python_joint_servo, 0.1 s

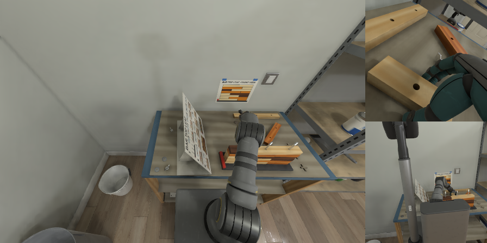R joints 19 62 -10 65 -41 31 106, 598 -323 28, 31 0 -95, -1 -100 0, 54, tips 13 6 105, 18 72 105, 4 73 105. Torso joints 590. Base. Head 0 47. Camera 20 158 713, 68 0 -73, 0 -100 0
arm.servo_j([0.331, 1.078, -0.176, 1.128, -0.709, 0.537, 1.852])
arm.gripper.move(0.054)
arm.move_thumb(0.013, 0.006, 0.105)
arm.move_index(0.018, 0.072, 0.105)
arm.move_middle(0.004, 0.073, 0.105)
torso.move(0.590)
base.move(0.000, 0.000, 0.000)
head.move(0.000, 0.819)

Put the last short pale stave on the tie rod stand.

arm.gripper.move(0.048)
arm.move_thumb(0.013, 0.011, 0.105)
arm.move_index(0.018, 0.067, 0.105)
arm.move_middle(0.004, 0.067, 0.105)
